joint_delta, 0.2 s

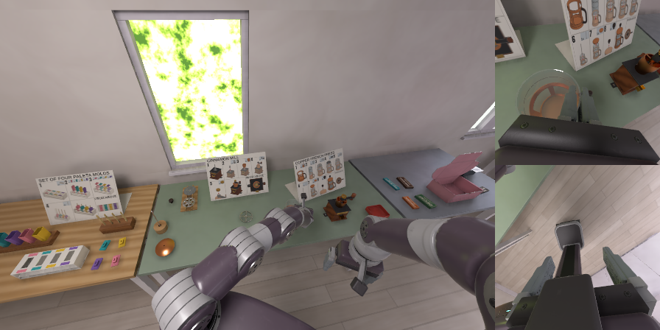R joints -6 -3 16 131 0 36 6, 311 -163 1285, 0 0 -100, 0 -100 0, 94. L joints -26 89 8 40 78 -22 121, 702 -28 1030, 77 3 -64, 4 -100 0, 10. Torso joints 981. Base. Camera 22 30 1867, 71 28 -65, 37 -93 0

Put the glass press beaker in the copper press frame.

L500508495496504499494490
